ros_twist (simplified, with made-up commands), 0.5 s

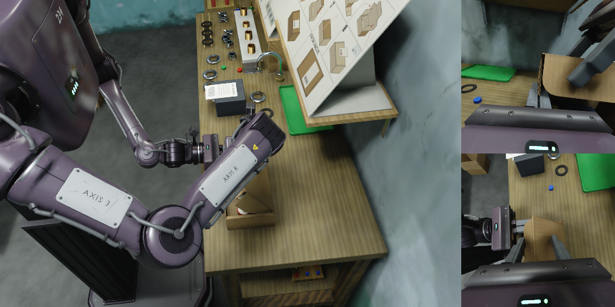R 444 59 153, -8 50 -86, 99 -2 -11, 54. L 447 108 105, 100 1 -10, 1 -100 3, 2. Base. Camera 416 -567 916, -1 64 -77, 99 -8 -8

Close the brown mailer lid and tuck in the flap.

right_twist: {linear: {x: 0.000, y: 0.000, z: 0.000}, angular: {x: 0.00, y: 0.00, z: 0.00}}
right_gripper: {position: 0.053}
left_twist: {linear: {x: 0.001, y: 0.000, z: 0.000}, angular: {x: 0.00, y: 0.00, z: 0.00}}
left_gripper: {position: 0.015}
cmd_vel: {linear: {x: 0.000, y: 0.000}, angular: {z: 0.000}}
